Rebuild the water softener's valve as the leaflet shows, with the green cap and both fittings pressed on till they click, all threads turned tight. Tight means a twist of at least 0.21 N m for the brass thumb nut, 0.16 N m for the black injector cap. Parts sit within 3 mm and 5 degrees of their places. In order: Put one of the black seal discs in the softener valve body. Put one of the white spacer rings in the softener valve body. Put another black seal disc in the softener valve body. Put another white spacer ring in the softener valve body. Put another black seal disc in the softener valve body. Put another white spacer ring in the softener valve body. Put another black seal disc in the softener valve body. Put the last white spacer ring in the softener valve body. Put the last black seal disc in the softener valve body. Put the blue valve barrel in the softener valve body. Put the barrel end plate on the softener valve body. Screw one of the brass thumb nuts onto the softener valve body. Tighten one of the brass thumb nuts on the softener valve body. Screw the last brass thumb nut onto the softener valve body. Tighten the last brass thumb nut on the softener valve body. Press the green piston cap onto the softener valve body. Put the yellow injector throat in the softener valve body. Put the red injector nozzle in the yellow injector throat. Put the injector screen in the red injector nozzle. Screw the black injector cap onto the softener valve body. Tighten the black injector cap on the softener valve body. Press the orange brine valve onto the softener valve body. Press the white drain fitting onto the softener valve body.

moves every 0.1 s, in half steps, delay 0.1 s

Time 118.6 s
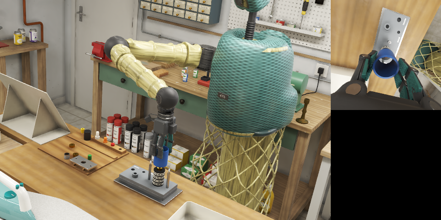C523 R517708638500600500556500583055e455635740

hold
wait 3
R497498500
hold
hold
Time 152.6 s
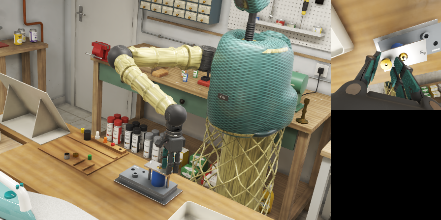C523 R526722632500600500453500588037e460643730

R503500500500396500500e498508503
R500498500500396500500e498510499
R500500500500396500500
R500502500500398500500e499502502
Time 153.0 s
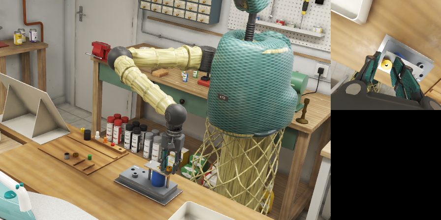C523 R526722631500600500408500538037e460644730

R502502501500398500500e499512502
R500498500500424500500
R500498500500466500500
hold
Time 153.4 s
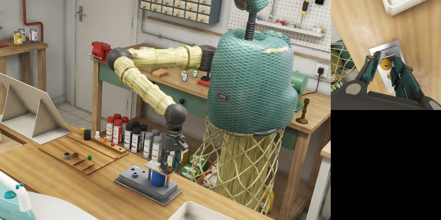C523 R526722631500600500408500461037e460645730

R500500500500500500477
R500500500
hold
hold
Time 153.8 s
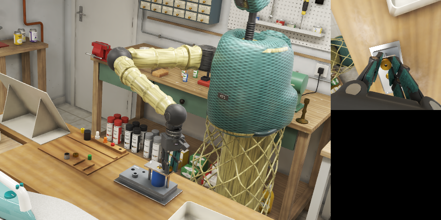C523 R526722631500600500410500457025e460645730

hold
hold
R502500501500544500500e500502500
R502500501500588500500e500500500
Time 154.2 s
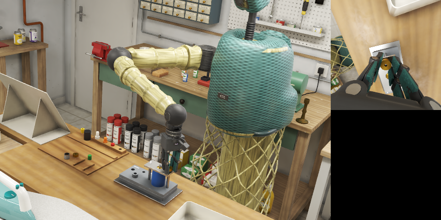C523 R526722631500600500408500461025e460645730

R502500501500602500500e502498497
R503500500500604500500e502496497
R503500500500604500500e502496497
R503500500500604500500
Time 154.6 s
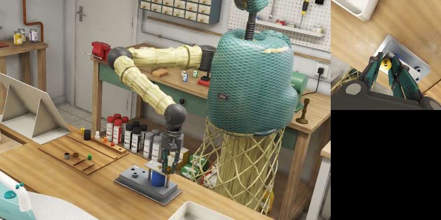C523 R526722631500600500407500536025e460644730

R503500500500602500500e502492497
R503498500500604500500e502498497
R503498500500604500500
R503498500500604500500e502488501
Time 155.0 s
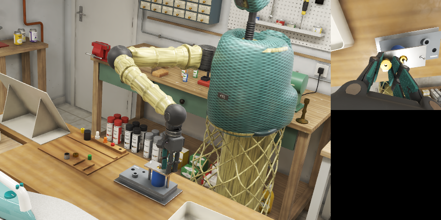C523 R526722631500600500459500591025e460643730

R503498500500602500500e502498497
R503498500500602500500
R503498500500604500500e504492495
R503498500499602502500
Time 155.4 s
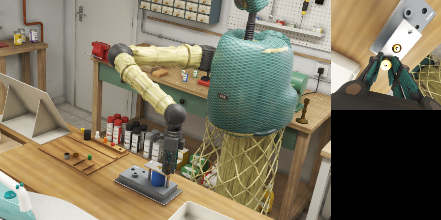C523 R526722631500600500535500594025e461640730

R503498500500602500500e504494495
R503498500500602500500
R503498500499604502500e502488501
R503498500500604500500e503490500
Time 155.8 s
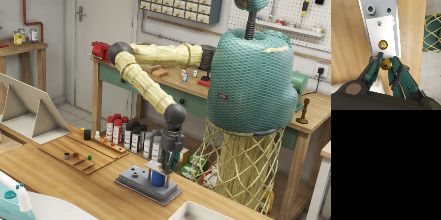C523 R526722631500600500591500542025e461638729

R503498500500602500500e502490501
R503498500499602502500e503486500
R503498500499602502500e503486500
R503498500500602500500e503486500
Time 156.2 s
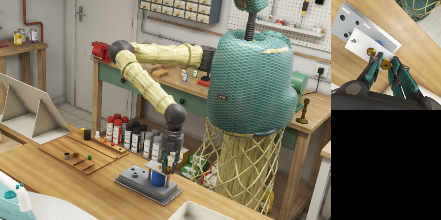C523 R526722631500600500597500475025e462636729

R501498498500602500500e503484500
R501498498500602500500e504484498
R501498498500604500500e504486498
R501498498500604500500e504486498
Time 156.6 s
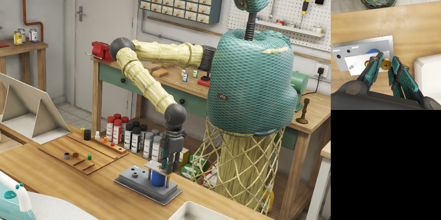C523 R526722631500600500543500410025e463633729

R503498500500602500500e504486498
R503498500500602500500e505486496
R503498500500602500500
R502498501500596500500e507480498
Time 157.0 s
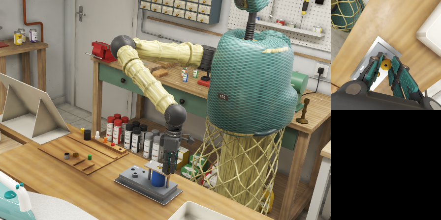C523 R526722631500600500468500405025e464630728

R502498501500560500500
R502498501500522500500
hold
hold
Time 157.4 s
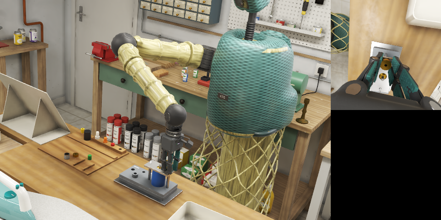C523 R526722631500600500435500424025e465627728

R502498501500498500512
hold
hold
hold
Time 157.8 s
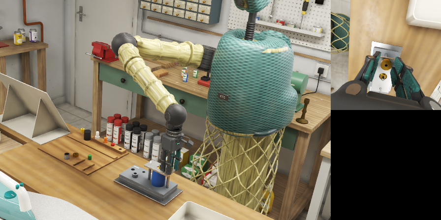C523 R526722631500600500436500423037e465627728

R500500500500498500500
R500500500500490500500
R501500498500474500500e497510500
R501500498500442500500e494518501
R500502500500414500500e494520501
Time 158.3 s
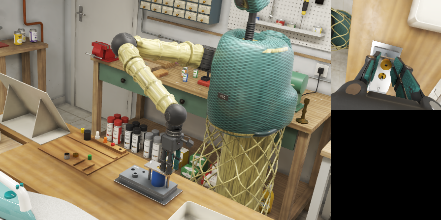C523 R526722631500600500443500417037e464628728

R500500500500402500500e496514502
R502500501500400500500e496516502
R500498500500400500500e496514502
R500500500500400500500e496514502
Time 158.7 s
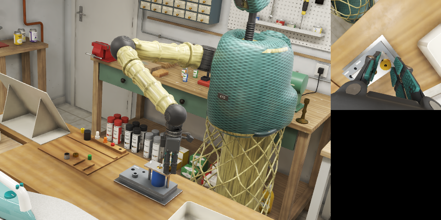C523 R526722631500600500510500401037e463631729

R500500500500398500500e496514502
R500500500500398500500e495514504
R500500500500400500500e495514504
R500500500500400500500e496512502
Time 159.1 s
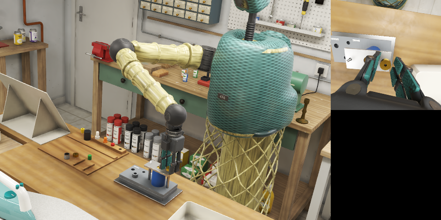C523 R526722631500600500570500429037e462634729

R500500500500400500500e497512500
R502500501500400500500e497514500
R502500501500400500500e497516500
R501500498499400502500e500514497
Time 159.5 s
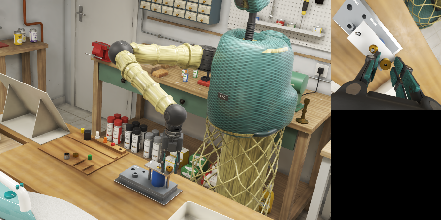C523 R526722631500600500600500506037e461637729

R501500498499398502500
R502500501500398500500e499506502
R502500501500400500500e498516499
R500500500500400500500e498516499
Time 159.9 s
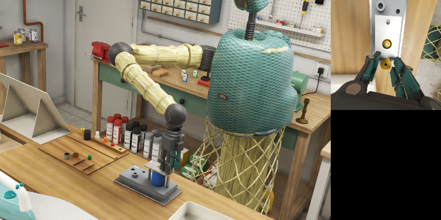C523 R526722631500600500567500574037e461639730

R500498500500400500500e499506502
R500500500500398500500e499506502
R500498500500398500500e499506502
R500500500500400500500e500510497
